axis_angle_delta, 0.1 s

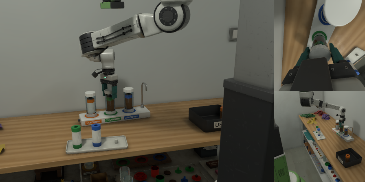R 881 31 149, 0 0 -100, -94 -33 0, 67. Base. Camera -515 594 613, 85 -45 -28, -47 -88 -2

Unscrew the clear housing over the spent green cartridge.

position: 0.0 0.0 0.1; rotation: 0.00 0.00 -1.00 27.5
base: 0.0 0.0 0.0
